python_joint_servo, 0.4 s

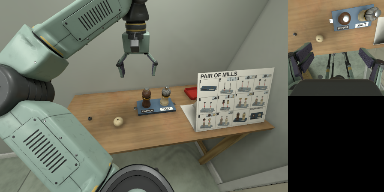R joints -53 120 55 98 52 115 126, 598 -46 1142, 0 0 -100, -16 -99 0, 114. Torso joints 602. Base. Head -9 41. Camera 239 -13 1339, 74 -12 -66, -16 -99 0
arm.servo_j([-0.924, 2.087, 0.962, 1.711, 0.904, 2.009, 2.200])
arm.gripper.move(0.114)
torso.move(0.602)
base.move(0.000, 0.000, 0.000)
head.move(-0.160, 0.721)

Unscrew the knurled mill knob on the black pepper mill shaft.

arm.servo_j([-0.731, 1.967, 1.087, 1.669, 1.092, 1.969, 2.591])
arm.gripper.move(0.062)
head.move(-0.159, 0.720)
